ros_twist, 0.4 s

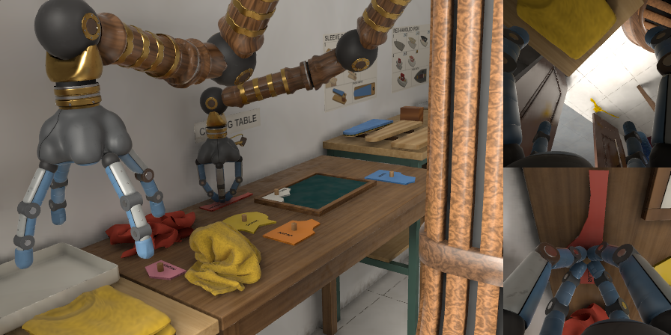R 728 -154 27, 0 0 -100, -71 70 0, 8, tips 0 -14 178, 14 0 178, 1 13 179, -13 0 179. L 302 516 241, 0 0 -100, 0 -100 0, 195, tips 0 110 179, 110 0 179, 0 -110 179, -110 0 179. Base. Camera -351 898 514, 65 -72 -26, -75 -66 -6

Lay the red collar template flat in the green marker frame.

right_twist: {linear: {x: -0.002, y: 0.001, z: 0.050}, angular: {x: 0.00, y: 0.00, z: 0.00}}
right_gripper: {position: 0.000}
right_thumb: {thumb_x: 0.000, thumb_y: 0.000, thumb_z: 0.000}
right_index: {index_x: 0.000, index_y: 0.000, index_z: 0.000}
right_middle: {middle_x: 0.000, middle_y: 0.000, middle_z: 0.000}
right_ring: {ring_x: 0.000, ring_y: 0.000, ring_z: 0.000}
left_twist: {linear: {x: 0.000, y: 0.000, z: 0.000}, angular: {x: 0.00, y: 0.00, z: 0.00}}
left_gripper: {position: 0.195}
left_thumb: {thumb_x: 0.000, thumb_y: 0.000, thumb_z: 0.000}
left_index: {index_x: 0.000, index_y: 0.000, index_z: 0.000}
left_middle: {middle_x: 0.000, middle_y: 0.000, middle_z: 0.000}
left_ring: {ring_x: 0.000, ring_y: 0.000, ring_z: 0.000}
cmd_vel: {linear: {x: 0.000, y: 0.000}, angular: {z: 0.000}}
